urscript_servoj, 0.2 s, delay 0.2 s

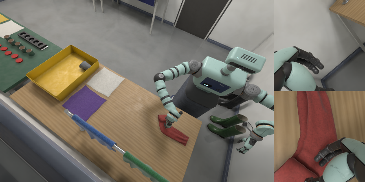R joints 84 60 -71 91 118 -99 48, 526 -218 853, -49 -31 -82, 69 43 -58, 35, tips 12 16 105, 18 63 105, 3 63 105. L joints 89 94 -69 129 92 -78 88, 493 270 972, 0 -1 -100, -100 0 0, 40, tips 13 -13 104, 18 -66 105, 3 -66 105. Torso joints 176. Base. Camera 968 -366 1832, -50 -17 -85, -46 88 10
servoj([1.4742, 1.0422, -1.2410, 1.5890, 2.0583, -1.7293, 0.8323]) # right
rq_move(146) # right
set_thumb([0.012, 0.016, 0.105]) # right
set_index([0.018, 0.063, 0.105]) # right
set_middle([0.003, 0.063, 0.105]) # right
servoj([1.5607, 1.6337, -1.1961, 2.2562, 1.6083, -1.3679, 1.5287]) # left
rq_move(128) # left
set_thumb([0.013, -0.013, 0.104]) # left
set_index([0.018, -0.066, 0.105]) # left
set_middle([0.003, -0.066, 0.105]) # left
set_torso([0.176])
set_base([0.000, 0.000, 0.0000])

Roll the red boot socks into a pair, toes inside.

servoj([1.3656, 1.1943, -1.1202, 1.8104, 1.8681, -1.4964, 0.8029]) # right
rq_move(117) # right
set_thumb([0.012, 0.010, 0.105]) # right
set_index([0.018, 0.068, 0.106]) # right
set_middle([0.003, 0.069, 0.105]) # right
servoj([1.5605, 1.6330, -1.1964, 2.2551, 1.6080, -1.3681, 1.5282]) # left
rq_move(127) # left
set_base([0.000, 0.000, 0.0003])
